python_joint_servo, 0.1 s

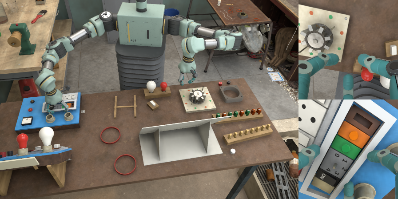R joints 78 46 -73 65 -145 126 138, 561 -409 875, -12 -3 -99, 95 27 -12, 77, tips 0 -57 146, 34 22 146, -36 21 146. L joints 104 61 -87 123 -119 124 -13, 388 292 1005, -2 0 -100, 83 -55 -2, 36, tips 0 26 147, 23 -13 147, -23 -13 147. Torso joints 321. Base. Camera 1386 199 1903, -68 -7 -73, -11 99 1
right.servo_j([1.370, 0.802, -1.282, 1.141, -2.526, 2.198, 2.405])
right.gripper.move(0.077)
right.move_thumb(0.000, -0.057, 0.146)
right.move_index(0.034, 0.022, 0.146)
right.move_middle(-0.036, 0.021, 0.146)
left.servo_j([1.807, 1.065, -1.520, 2.141, -2.069, 2.159, -0.235])
left.gripper.move(0.036)
left.move_thumb(0.000, 0.026, 0.147)
left.move_index(0.023, -0.013, 0.147)
left.move_middle(-0.023, -0.013, 0.147)
torso.move(0.321)
base.move(0.000, 0.000, 0.000)

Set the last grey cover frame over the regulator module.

right.servo_j([1.364, 0.800, -1.280, 1.140, -2.526, 2.193, 2.409])
right.gripper.move(0.062)
right.move_thumb(0.000, -0.039, 0.145)
right.move_index(0.029, 0.008, 0.144)
right.move_middle(-0.035, 0.012, 0.145)
left.move_thumb(0.000, 0.027, 0.147)
left.move_middle(-0.022, -0.013, 0.147)
base.move(0.000, 0.000, 0.001)
